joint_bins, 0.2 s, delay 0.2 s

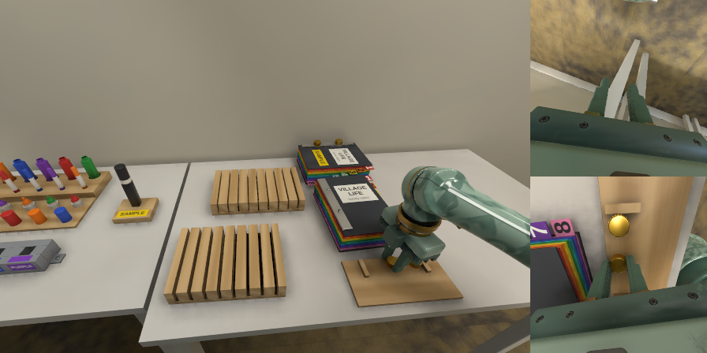R joints 32 63 -25 119 113 -128 -9, 402 -361 873, 0 -1 -100, -100 -5 0, 24. L joints -16 6 -13 119 38 -95 39, 294 149 662, 19 -22 -96, 8 97 -21, 28. Torso joints 287. Base. Head -12 37. Camera 171 -19 1336, 78 -17 -61, -21 -98 0

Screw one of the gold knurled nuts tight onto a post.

131 129 128 129 132 125 130 42 128 128 128 128 128 128 128 66 128 128 128 128 128 128
